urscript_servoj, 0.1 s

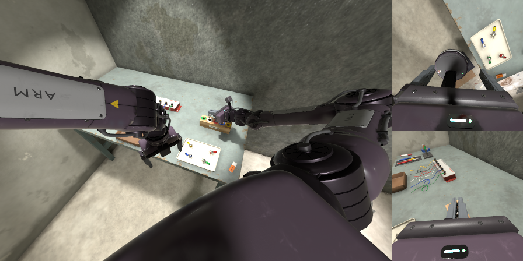R joints 43 87 -87 101 17 -3 80, 550 -422 928, 88 18 -44, 21 -98 0, 4. L joints 141 -10 -128 109 -30 35 -150, 370 -67 1030, 0 0 -100, 0 -100 0, 110. Torso joints 770. Camera 118 -44 1474, 52 -33 -79, -53 -84 0
servoj([0.7581, 1.5269, -1.5129, 1.7692, 0.2889, -0.0473, 1.4004]) # right
rq_move(246) # right
servoj([2.4681, -0.1694, -2.2361, 1.8947, -0.5249, 0.6118, -2.6221]) # left
rq_move(0) # left
set_torso([0.770])

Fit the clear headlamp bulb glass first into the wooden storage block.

servoj([0.7940, 1.5419, -1.4795, 1.7901, 0.1447, -0.0698, 1.4176]) # right
rq_move(255) # right
